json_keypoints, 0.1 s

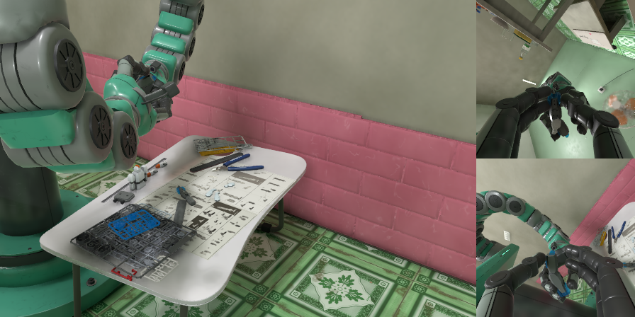R 453 -225 609, -4 100 0, 46 2 -89, 27, tips 0 -22 145, 12 21 147, -12 21 147. L 404 -209 570, 4 -100 0, 86 4 -50, 12, tips 0 15 146, 12 -14 147, -12 -14 147. Camera 705 -923 835, -13 88 -45, 99 15 0
{"right": {"points": [457.6, -345.2, 608.6, 442.0, -225.7, 629.3, 463.5, -224.9, 587.9], "thumb": [0.0, -22.5, 145.5], "index": [11.5, 21.3, 146.6], "middle": [-11.5, 21.2, 146.7]}, "left": {"points": [398.4, -89.6, 569.8, 417.4, -208.9, 562.1, 389.8, -210.0, 578.0], "thumb": [0.0, 15.1, 145.7], "index": [11.5, -13.8, 146.8], "middle": [-11.5, -13.8, 146.7]}}

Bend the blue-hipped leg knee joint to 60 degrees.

{"right": {"points": [458.6, -345.4, 603.4, 446.2, -225.8, 625.2, 461.0, -225.2, 581.8], "thumb": [0.0, -21.7, 144.8], "index": [11.5, 22.0, 146.7], "middle": [-11.5, 21.4, 146.6]}, "left": {"points": [398.4, -89.3, 570.1, 412.3, -208.8, 565.2, 394.7, -209.5, 575.4], "thumb": [0.0, 6.3, 142.5], "index": [11.5, -8.4, 144.9], "middle": [-11.5, -6.4, 143.9]}}
